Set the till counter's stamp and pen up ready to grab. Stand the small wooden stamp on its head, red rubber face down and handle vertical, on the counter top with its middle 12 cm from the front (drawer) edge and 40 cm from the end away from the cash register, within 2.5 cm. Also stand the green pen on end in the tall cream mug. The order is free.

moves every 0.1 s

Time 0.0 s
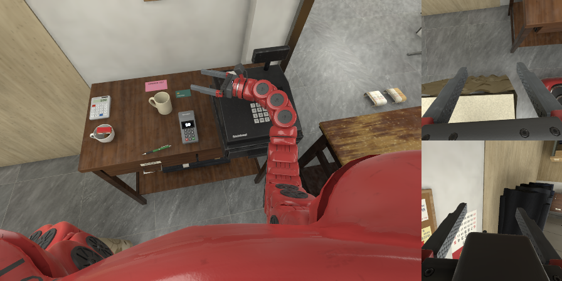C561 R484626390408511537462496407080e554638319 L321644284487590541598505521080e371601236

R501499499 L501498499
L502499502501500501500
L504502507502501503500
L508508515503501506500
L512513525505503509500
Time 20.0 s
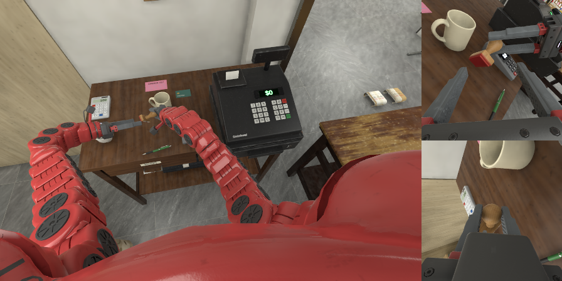C561 R432677389442560555549580465030e505638313 L417673373576541551565446446080e390625300

R505507494514489481500 L504511477507516516500
R504506494514488481500 L503511477507516516500
R504506494514488481500 L502510477507517516500
R504506493514488481500 L502510477507517516500
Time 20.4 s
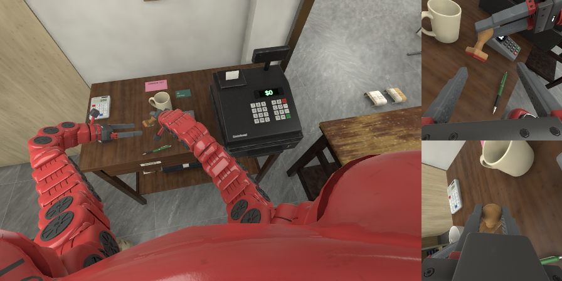C561 R433680387448563557569571485030e504639312 L418677366576551541562462431080e392627298

R505506494515488481500 L501509479507517516500
R505506494515488481500 L501510479507517516500
R504507493514488481500 L501510479507517516500
R505507494514489481500 L501511479507517516500
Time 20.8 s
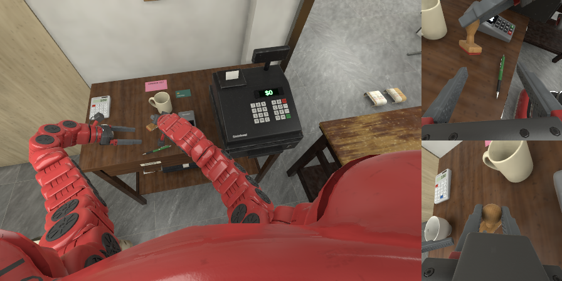C561 R434682385453564561583556505030e503639309 L418681360573561531554478418080e394629297

R505507494514489481500 L500511481507516516500
R505506494515488481500 L500511482507515515500
R504506493515488481500e497499492 L500510483507514514500
R504506493514488481500e498500493 L501508485506512512500
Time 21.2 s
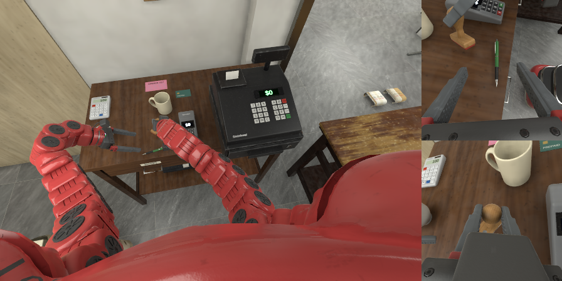C561 R435685384458563565590536524030e502640307 L417685354566571525542493409080e397631295

R504505494514489481500e498501493 L501505490504509509500
R505505494514489482500e498503492 L501503494502506506500
R505506495513490483500 L501502497501503503500
R505505496511491485500
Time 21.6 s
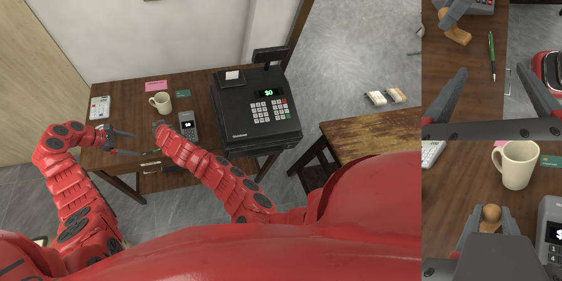C561 R436687382462561570591513539030e502641304 L417686352562575522534500406080e399632294

R504503497508494489500
R502501497505496493500
L502498499
hold
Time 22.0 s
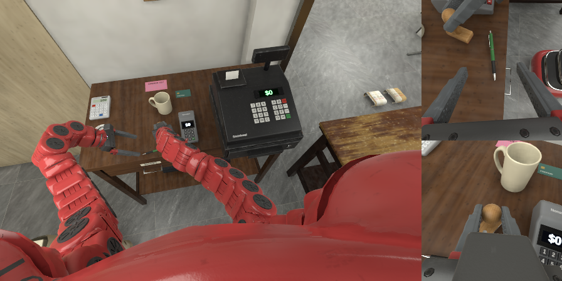C561 R437688381464559572590500544030e502641303 L417686352562575522534500406080e399632293

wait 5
L502498499
hold
hold
hold
R501501499 L502502500500500500460
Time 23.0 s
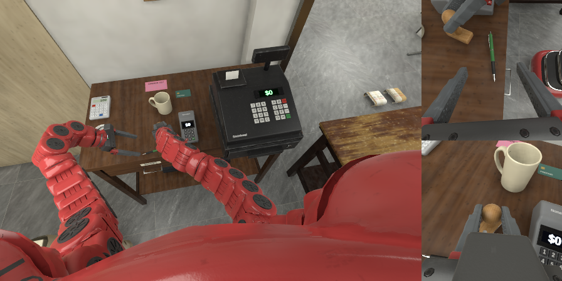C561 R436688381464559572590500545030e502641303 L417686352562575522534500406080e399632293

R501504499 L503506500500500500460
R501509499 L506514501500500500464
R501513499 L509521502
R501514499 L512529503
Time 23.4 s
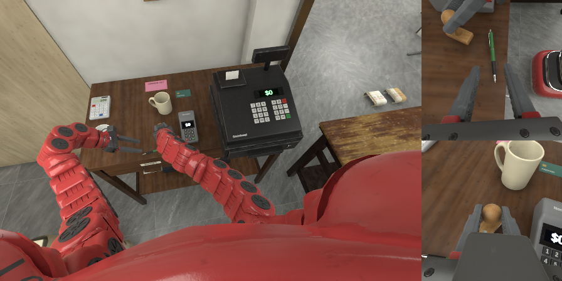C561 R436691381464559572590500545030e501642302 L419691353562575522534500406038e400634294

R501513499 L514535503500499500500
R502510499 L514535504
R502506499 L512534503
L511527501
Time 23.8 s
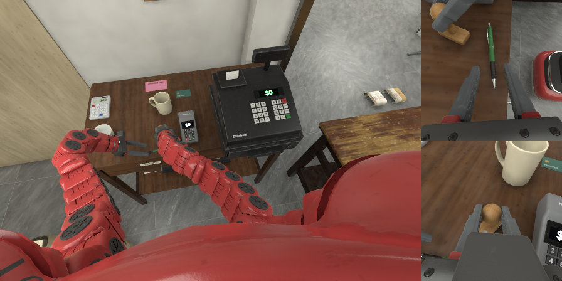C561 R437695381464559572590500544030e500644301 L423702354562575523534500406038e403637296

L508520502
L506513500
L503507501
hold
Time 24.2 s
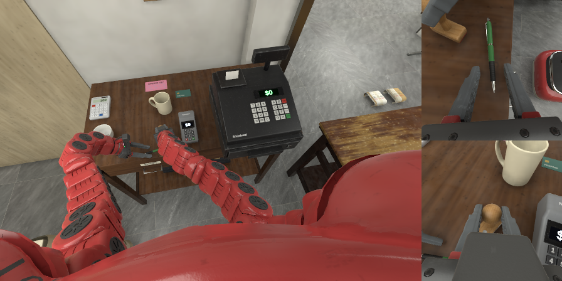C561 R436695381464559572590500544030e499644301 L424707355562575523535500406038e404638298

hold
hold
R501500499501500500533 L501499499500500501462
hold
hold
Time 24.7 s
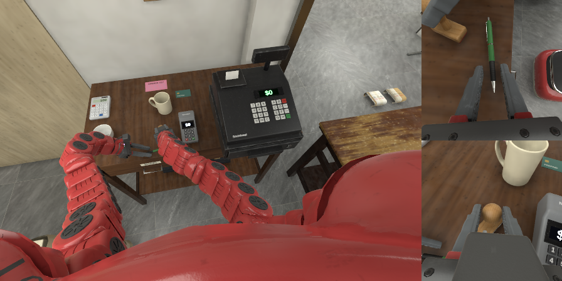C561 R436695381464559572590500544041e499644301 L424707355561576523535500406020e405638298

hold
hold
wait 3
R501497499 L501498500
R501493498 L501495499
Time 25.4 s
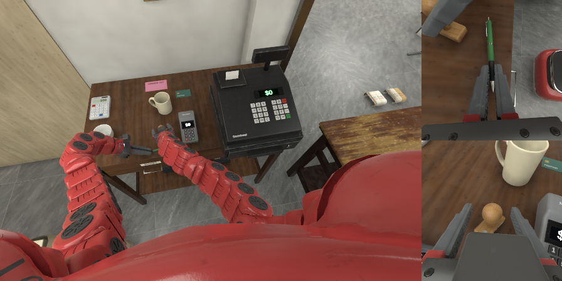C561 R436695381464559572590500545063e499644301 L424707355561576523535500406008e405639298

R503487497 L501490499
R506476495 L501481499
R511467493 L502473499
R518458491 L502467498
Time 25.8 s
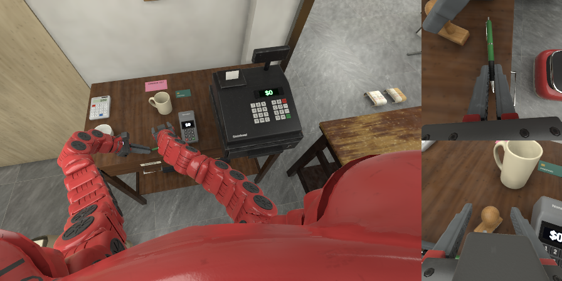C561 R438689380464559573590500544063e503643302 L424703355561576523535501406008e405639296

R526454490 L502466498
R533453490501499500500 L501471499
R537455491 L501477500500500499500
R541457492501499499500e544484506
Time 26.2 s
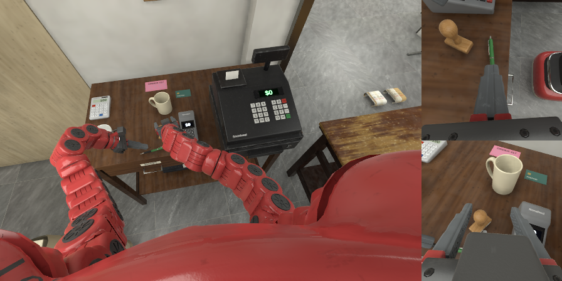C561 R446675378464558573590499545063e516637305 L424694355561576523535500406000e404637295

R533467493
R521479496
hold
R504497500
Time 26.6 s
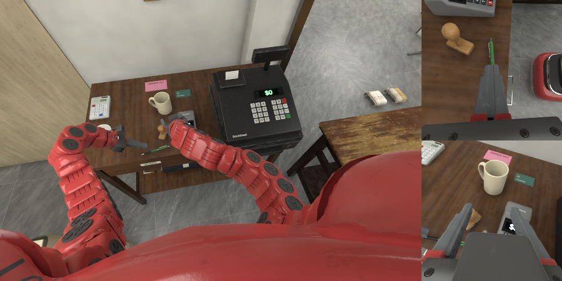C561 R454667376464558573589499545063e524634306 L424692355561576523535500406000e404636295

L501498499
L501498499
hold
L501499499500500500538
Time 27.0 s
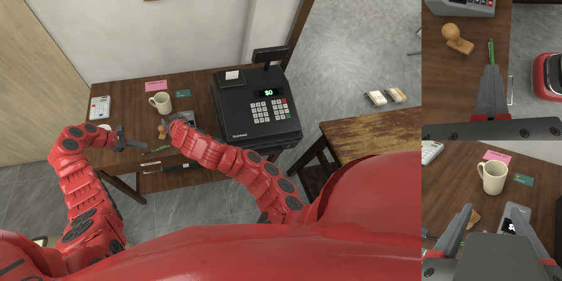C561 R454667376464558573589499545063e524634306 L424692355561575523535500406000e404636294

hold
hold
hold
hold
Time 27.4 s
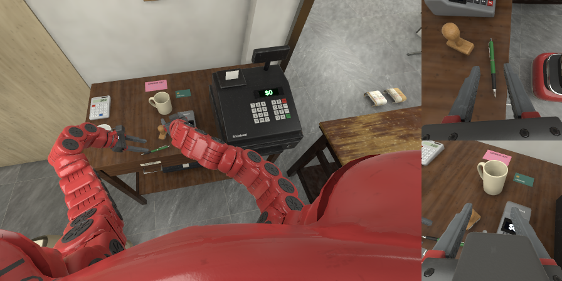C561 R454667376464558573589499545063e524634306 L424692355562575523535500406038e404636295

hold
L501500499
L500504499
L500510499
L499518499
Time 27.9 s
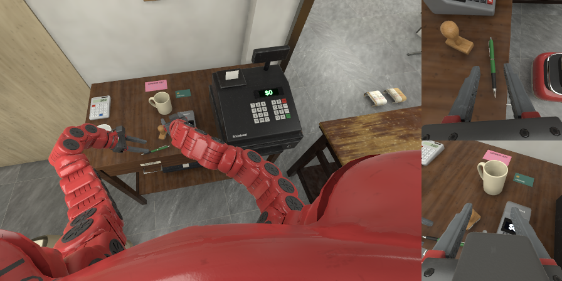C561 R454667376464558573589499545063e524634306 L424694355562575523535500406038e404637295

L498525498
R501499499 L498530498
L498529498
L499525498
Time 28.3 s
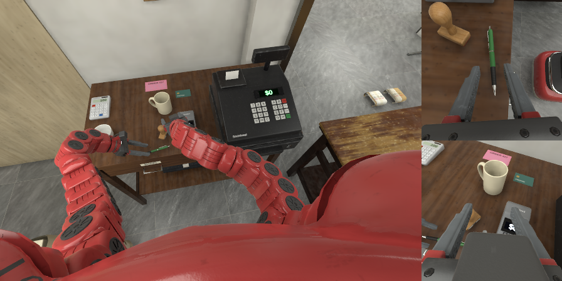C561 R454667376464558573589499545063e524634306 L423703355562575523535500406038e404638297

L499517498
L500510498
L500504500
hold
